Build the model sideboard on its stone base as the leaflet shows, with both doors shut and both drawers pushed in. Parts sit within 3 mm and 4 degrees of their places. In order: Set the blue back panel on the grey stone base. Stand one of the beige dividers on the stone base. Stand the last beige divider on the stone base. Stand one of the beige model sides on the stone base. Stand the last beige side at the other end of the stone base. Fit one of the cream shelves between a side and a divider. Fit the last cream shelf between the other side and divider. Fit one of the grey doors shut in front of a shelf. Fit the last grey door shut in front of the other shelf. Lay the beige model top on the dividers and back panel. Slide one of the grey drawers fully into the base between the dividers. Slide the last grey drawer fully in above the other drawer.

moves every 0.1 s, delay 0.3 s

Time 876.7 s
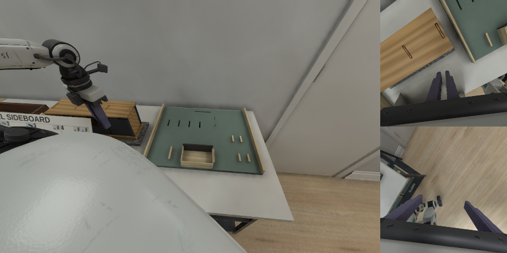C545 R614563212500600500537500407128e606528144 L422599346500600501585501447013e382513287 E543545

L559511494500522499503
L559511497500521499500
L559510499500521500505
L559510502500521500500
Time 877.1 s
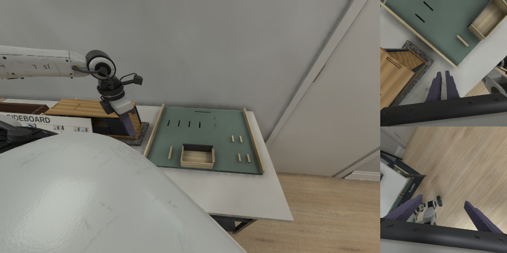C545 R614564212500600500537500407128e606528144 L448605342500600501563501422013e387522306 E543545

L559511504500521499500
L559511505500521499500
L559510506500521499504
L556510506500520500500e554528524
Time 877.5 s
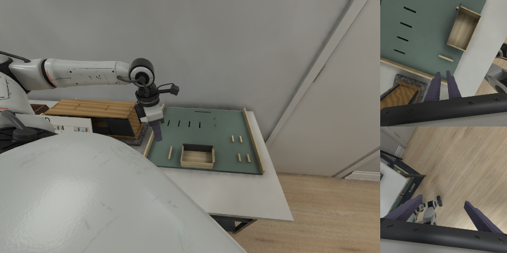C545 R614564212500600500537500407128e606528144 L475609342500600500534500406018e404542327 E543545

L551509505500518500500
L539506504501514499500
L525504502501509499500
L512502501500505499500
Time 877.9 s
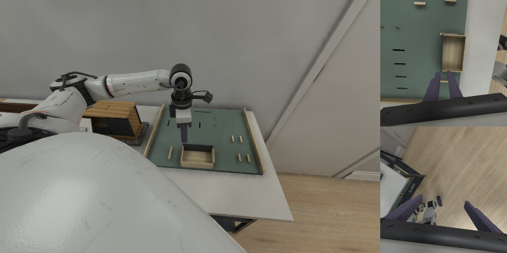C545 R614563212500600500537500407128e606528144 L500614344500600499503499400022e428555338 E543545

hold
hold
hold
L500509499501499500500
